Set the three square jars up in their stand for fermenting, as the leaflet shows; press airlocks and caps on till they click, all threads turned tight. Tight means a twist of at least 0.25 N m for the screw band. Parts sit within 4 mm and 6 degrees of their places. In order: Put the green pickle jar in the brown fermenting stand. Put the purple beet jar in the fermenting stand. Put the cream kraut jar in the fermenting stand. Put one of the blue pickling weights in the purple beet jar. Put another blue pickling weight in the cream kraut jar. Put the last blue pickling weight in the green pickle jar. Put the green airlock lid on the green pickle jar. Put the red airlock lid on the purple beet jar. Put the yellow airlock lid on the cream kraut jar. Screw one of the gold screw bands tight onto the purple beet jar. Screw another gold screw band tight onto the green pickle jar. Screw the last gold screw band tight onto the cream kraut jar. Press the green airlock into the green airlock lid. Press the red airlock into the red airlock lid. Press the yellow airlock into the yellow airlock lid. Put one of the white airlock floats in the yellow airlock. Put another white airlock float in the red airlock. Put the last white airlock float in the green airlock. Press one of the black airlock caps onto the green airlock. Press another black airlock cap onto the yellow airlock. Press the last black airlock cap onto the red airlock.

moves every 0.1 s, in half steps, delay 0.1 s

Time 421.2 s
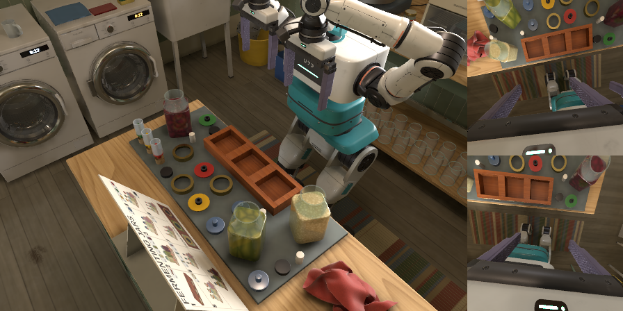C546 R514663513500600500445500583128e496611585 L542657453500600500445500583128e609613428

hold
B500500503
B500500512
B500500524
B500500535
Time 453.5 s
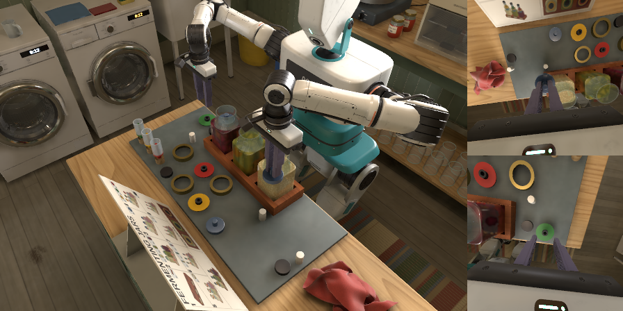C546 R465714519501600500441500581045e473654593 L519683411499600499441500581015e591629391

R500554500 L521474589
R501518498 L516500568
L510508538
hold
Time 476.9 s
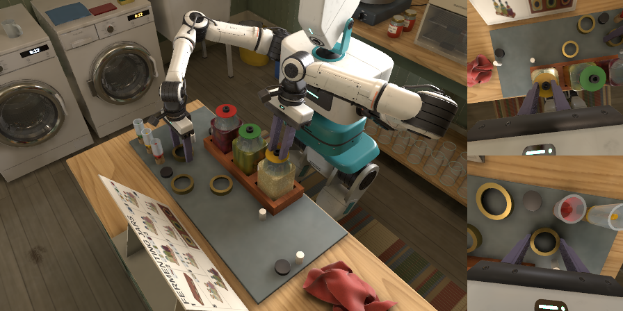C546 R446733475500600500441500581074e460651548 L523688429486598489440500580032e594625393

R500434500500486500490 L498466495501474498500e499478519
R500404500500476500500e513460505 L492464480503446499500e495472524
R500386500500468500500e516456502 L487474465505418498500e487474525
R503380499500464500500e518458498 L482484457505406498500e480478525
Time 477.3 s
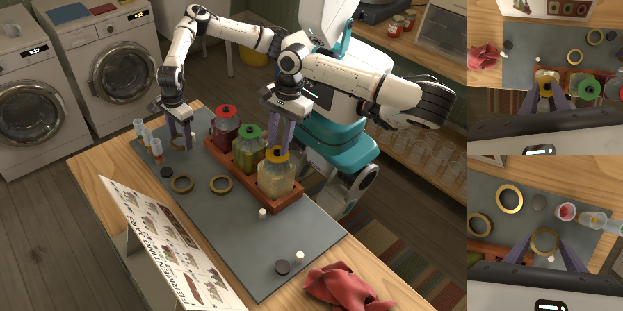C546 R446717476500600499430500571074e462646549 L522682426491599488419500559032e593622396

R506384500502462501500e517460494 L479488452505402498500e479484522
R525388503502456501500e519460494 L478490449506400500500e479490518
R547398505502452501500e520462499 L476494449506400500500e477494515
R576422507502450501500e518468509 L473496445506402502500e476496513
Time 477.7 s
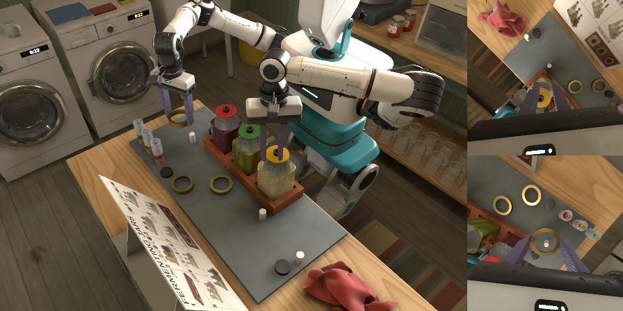C546 R450691476499600499411500545074e466637549 L517679415502600490401500487032e589618400

R601450509501450498500e514474514 L471496447503402503500e477498511
R613478512501454498500e512482515 L471498447502402505500e478502509
R615496512501458498500e509488510 L471498445502402505500e478504507
R603504510501466498500e505490504 L469498444502402507500e477512498
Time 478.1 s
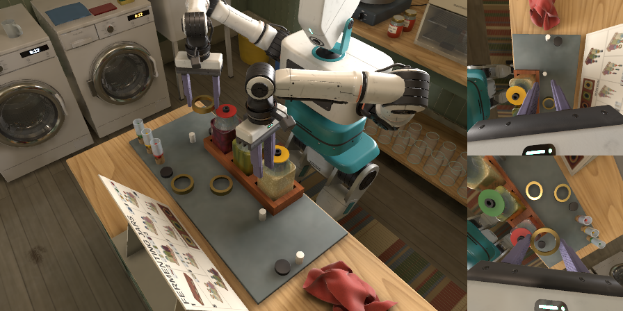C546 R472682478499600500401499510074e470631551 L511679403505600497437500422032e583618403

R581504506501474498500e504492499 L469498446502404507500e479516494
R546502502501486496500 L473498452500416506500e480514497
R515502501 L478498462498432506500e486516493
R502502501499500497500 L487500478499462504500e493512491
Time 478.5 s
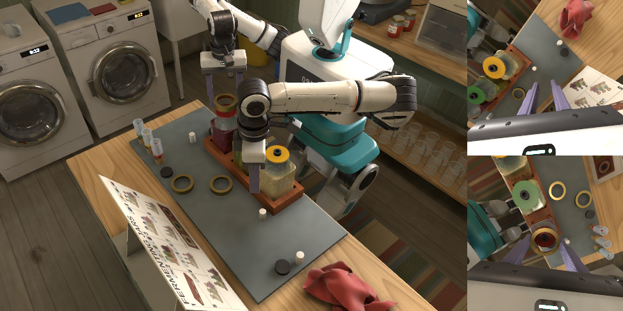C546 R486682479499600500400499494074e471629551 L505678392501600500500500400032e578621403

L496500492499488502500e499504496
hold
hold
R499522497
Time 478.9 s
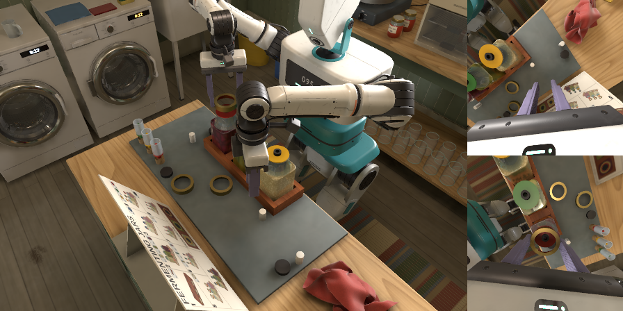C546 R486682479500600500400500494074e471629552 L504678390500600500512500401032e577623401

R501540498
R500538500
R500528500
R500516500
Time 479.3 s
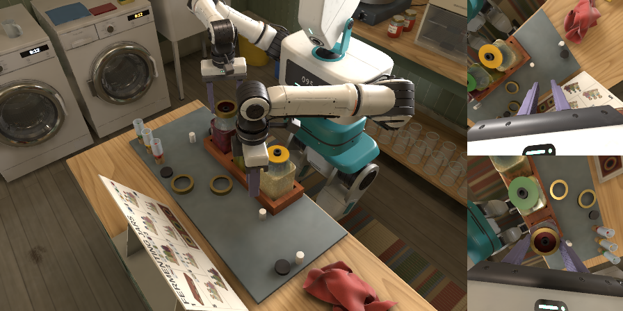C546 R486690479500600500400500494074e469632552 L504678390500600500511500401032e577622401

hold
hold
R500504500500530500504e508490503
R500506500500564500500
R500506500500588500500
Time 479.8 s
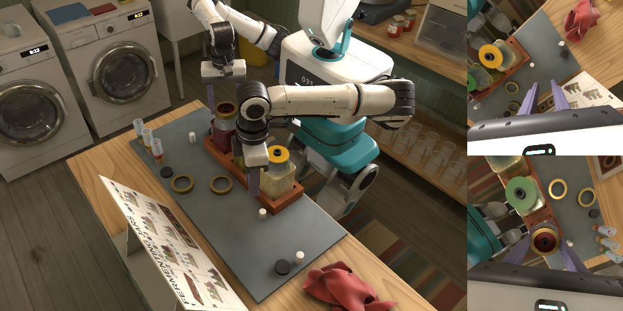C546 R486690479500600500400500503074e469631552 L504678390500600500511500401032e577623401

R500506500500600500500e518474504
R500506500500604500500
R500506500500606500500e520472503
R500506500501606498500
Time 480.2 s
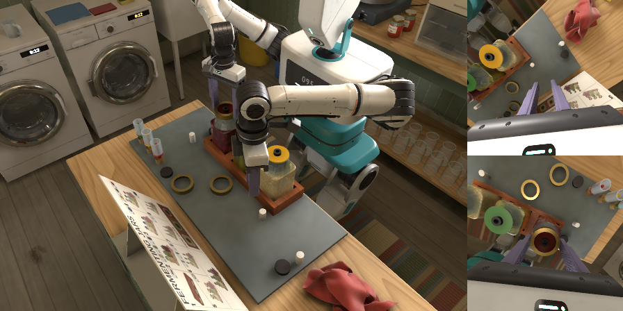C546 R486690479499600500426500568074e473626553 L504678390500600500511500401032e577622401

R500506500500606500500e524472505
R500506500500606500500
R500506500500606500500e527472501
R500506500498606499500
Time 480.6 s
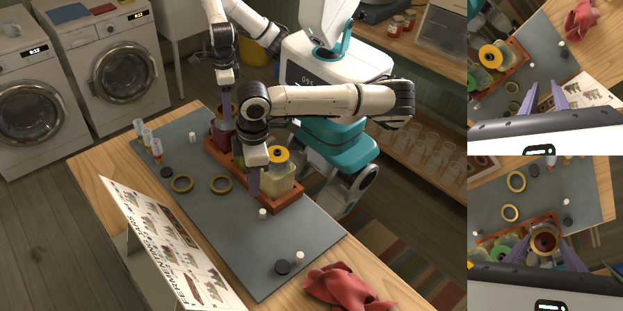C546 R486690479499600500498500600074e478620554 L504678390500600500511500401032e577623401

R500506500498608499500
R500506500500608500500e517484500
R500506500500606500500e504496499
R500506500500606500500e496502501
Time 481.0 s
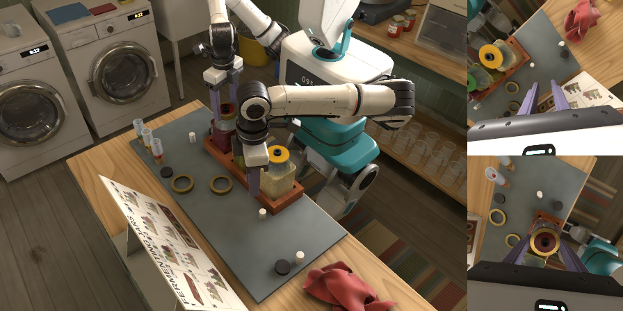C546 R486690479500600500577500563074e483615554 L504678390500600500511500401032e577623401

R500506500500606500500e497502501
R500506500500606500500e500502500
R500506500500606500500e500500500
R500506500500606500500e500498500
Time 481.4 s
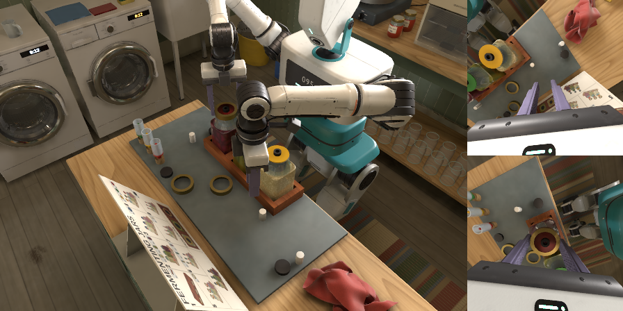C546 R486691479500600500600500499074e482616554 L504678390500600500511500401032e577623401

R500506500500606500500e500500500
R500506500500608500500e496504501
R500506500500608500500e500500500
R500506500500606500500e503498499
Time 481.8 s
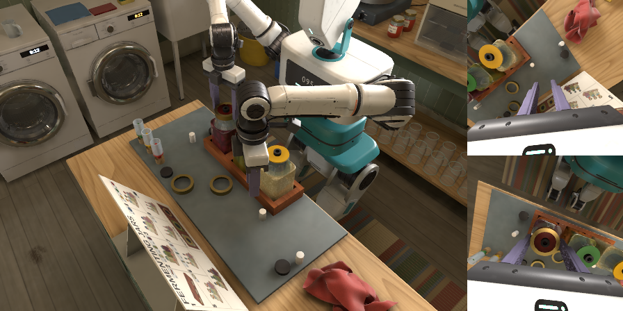C546 R486691479500600500568500427074e482616554 L504678390500600500511500401032e577622401

R500506500500606500500e498502499
R500506500500606500500e496504501
R500506500500606500500e502498501
R500506500500606500500e502498501
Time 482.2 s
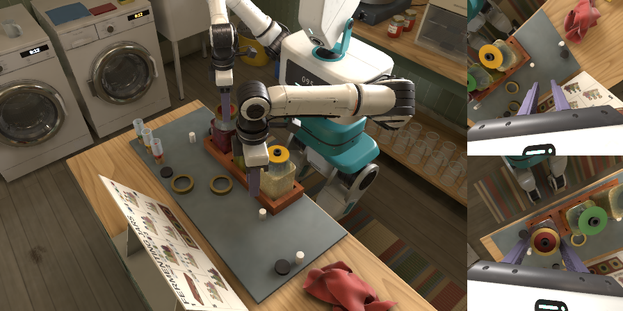C546 R486691479500600500495500400074e482615554 L504678390500600500511500401032e577622401

R500506500500604500500
R500506500500594500500
R500506500500576500512
R500506500500544500500
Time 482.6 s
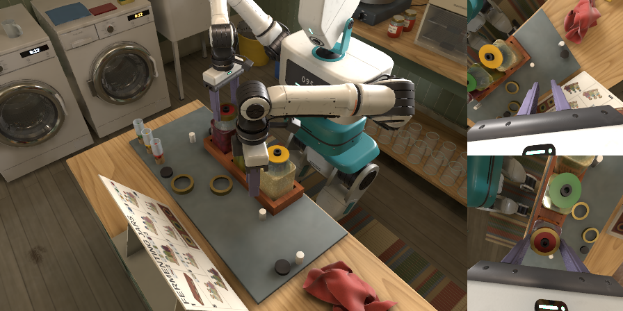C546 R486691479500600500427500431074e485613553 L504678390500600500511500401032e577622401

R500506500500516500500
hold
hold
hold
